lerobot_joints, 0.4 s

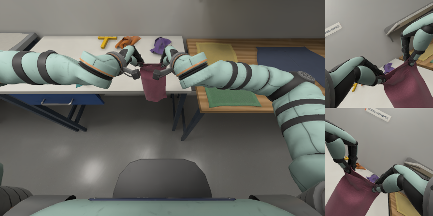R joints 78 44 -58 125 51 -100 125, 525 -1 1021, 42 34 -84, 89 0 45, 0, tips 11 32 106, 17 42 105, 4 42 107. L joints 91 68 -76 133 46 -78 130, 526 86 1021, 42 -34 -84, -89 0 -45, 0, tips 14 -35 105, 20 -43 106, 3 -39 106. Torso joints 202. Base. Head 0 50. Camera 160 0 1305, 50 0 -87, 0 -100 0
{"right_j1.pos": 78.2, "right_j2.pos": 43.6, "right_j3.pos": -58.0, "right_j4.pos": 125.3, "right_j5.pos": 50.7, "right_j6.pos": -100.4, "right_j7.pos": 124.7, "right_grip.pos": 0, "right_thumb_x.pos": 11.4, "right_thumb_y.pos": 32.5, "right_thumb_z.pos": 106.0, "right_index_x.pos": 17.2, "right_index_y.pos": 41.6, "right_index_z.pos": 105.3, "right_middle_x.pos": 3.8, "right_middle_y.pos": 42.3, "right_middle_z.pos": 106.9, "left_j1.pos": 90.6, "left_j2.pos": 67.7, "left_j3.pos": -75.9, "left_j4.pos": 132.8, "left_j5.pos": 46.4, "left_j6.pos": -78.0, "left_j7.pos": 129.7, "left_grip.pos": 0, "left_thumb_x.pos": 13.6, "left_thumb_y.pos": -35.3, "left_thumb_z.pos": 104.9, "left_index_x.pos": 19.6, "left_index_y.pos": -42.8, "left_index_z.pos": 105.8, "left_middle_x.pos": 3.1, "left_middle_y.pos": -38.9, "left_middle_z.pos": 105.9, "t1.pos": 201.9, "forward.pos": 0.0, "left.pos": 0.0, "turn_left.pos": 0.0, "pan.pos": 0.0, "tilt.pos": 50.0}

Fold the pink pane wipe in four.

{"right_j1.pos": 79.8, "right_j2.pos": 43.1, "right_j3.pos": -59.1, "right_j4.pos": 112.2, "right_j5.pos": 50.1, "right_j6.pos": -86.5, "right_j7.pos": 115.3, "right_grip.pos": 0, "right_thumb_x.pos": 14.5, "right_thumb_y.pos": 56.2, "right_thumb_z.pos": 97.2, "right_index_x.pos": 16.2, "right_index_y.pos": 27.1, "right_index_z.pos": 99.2, "right_middle_x.pos": 4.2, "right_middle_y.pos": 33.8, "right_middle_z.pos": 102.4, "left_j1.pos": 90.8, "left_j2.pos": 64.0, "left_j3.pos": -77.0, "left_j4.pos": 118.8, "left_j5.pos": 48.1, "left_j6.pos": -66.5, "left_j7.pos": 119.7, "left_grip.pos": 0, "left_thumb_x.pos": 15.0, "left_thumb_y.pos": -53.6, "left_thumb_z.pos": 96.9, "left_index_x.pos": 16.2, "left_index_y.pos": -29.5, "left_index_z.pos": 99.9, "left_middle_x.pos": 4.1, "left_middle_y.pos": -32.3, "left_middle_z.pos": 102.2, "t1.pos": 201.6, "forward.pos": -0.2, "left.pos": 0.0, "turn_left.pos": 0.0, "pan.pos": 0.0, "tilt.pos": 50.0}
